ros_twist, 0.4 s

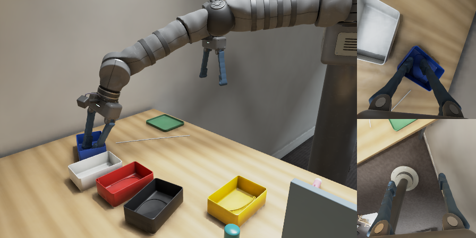R 473 135 944, 0 0 -100, 80 -60 0, 124. L 694 611 827, 30 26 -92, 94 -24 23, 20. Camera 130 1172 1233, 40 -83 -39, -91 -42 -2

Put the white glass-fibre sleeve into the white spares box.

right_twist: {linear: {x: 0.000, y: 0.000, z: 0.000}, angular: {x: 0.00, y: 0.00, z: 0.00}}
right_gripper: {position: 0.124}
left_twist: {linear: {x: -0.019, y: -0.020, z: 0.098}, angular: {x: -0.03, y: 0.00, z: 0.04}}
left_gripper: {position: 0.032}
